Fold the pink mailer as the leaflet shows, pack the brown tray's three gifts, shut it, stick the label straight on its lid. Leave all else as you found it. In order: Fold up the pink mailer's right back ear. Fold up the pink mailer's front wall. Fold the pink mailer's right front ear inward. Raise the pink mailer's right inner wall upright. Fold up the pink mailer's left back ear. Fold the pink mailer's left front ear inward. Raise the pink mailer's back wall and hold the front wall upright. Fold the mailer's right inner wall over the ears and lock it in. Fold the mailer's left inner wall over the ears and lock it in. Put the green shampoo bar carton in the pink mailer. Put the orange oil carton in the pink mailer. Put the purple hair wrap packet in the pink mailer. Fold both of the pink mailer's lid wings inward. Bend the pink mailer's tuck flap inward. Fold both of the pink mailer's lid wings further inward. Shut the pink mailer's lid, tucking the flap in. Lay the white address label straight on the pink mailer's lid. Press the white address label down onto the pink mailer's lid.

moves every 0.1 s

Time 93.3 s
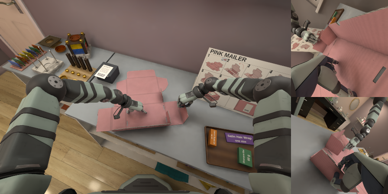C554 R551664348491600499401491488000t514525589i517537587m506536559r491534553e585573302 L488677344498599511400499496062t513511602i513410603m505464562r492466555e432576306 E500554

Rt501511497i501491497r500500498 Li510501500
Rt501511495i502490494m500500497r500500498 Lt498493501i510501500
Rt501511494r500500498
Rt501512493m500500497r500500498
Rr500501498
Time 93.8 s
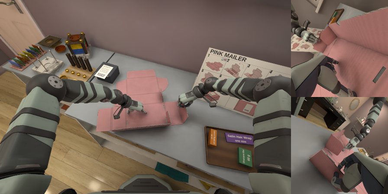C554 R551663348491600499401491487000t514526591i517537589m506536555r491534550e586573302 L488677344498599511400499495062t513511602i513410603m505464562r492466555e432576306 E500554

hold
Rm500501498r500501498
R499500500500501499500
R497497500500501496500
R494492500500500492500
